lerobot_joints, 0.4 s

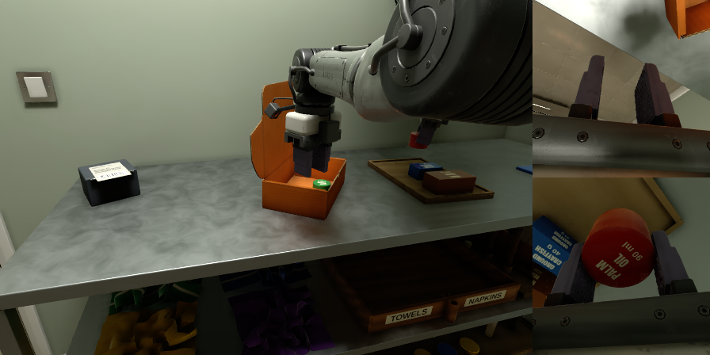R joints -48 60 -67 104 -53 -49 127, -171 -362 105, 17 -3 -99, -17 -99 0, 55. L joints -9 34 -62 125 7 -90 27, 137 121 151, 0 0 -100, -64 -77 0, 33. Torso joints 699. Base. Camera 91 676 347, 22 -90 -37, -97 -24 0
{"right_j1.pos": -48.3, "right_j2.pos": 60.2, "right_j3.pos": -66.7, "right_j4.pos": 103.7, "right_j5.pos": -52.7, "right_j6.pos": -49.2, "right_j7.pos": 127.2, "right_grip.pos": 59, "left_j1.pos": -9.0, "left_j2.pos": 33.7, "left_j3.pos": -61.5, "left_j4.pos": 124.7, "left_j5.pos": 7.0, "left_j6.pos": -90.3, "left_j7.pos": 26.6, "left_grip.pos": 35, "t1.pos": 699.0, "forward.pos": 0.0, "left.pos": 0.0, "turn_left.pos": 0.0}

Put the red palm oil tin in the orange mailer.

{"right_j1.pos": -48.6, "right_j2.pos": 60.6, "right_j3.pos": -66.6, "right_j4.pos": 104.9, "right_j5.pos": -52.7, "right_j6.pos": -49.8, "right_j7.pos": 126.8, "right_grip.pos": 55, "left_j1.pos": -9.0, "left_j2.pos": 33.6, "left_j3.pos": -61.5, "left_j4.pos": 124.7, "left_j5.pos": 7.0, "left_j6.pos": -90.4, "left_j7.pos": 26.6, "left_grip.pos": 35, "t1.pos": 699.0, "forward.pos": 0.1, "left.pos": 0.1, "turn_left.pos": 0.0}
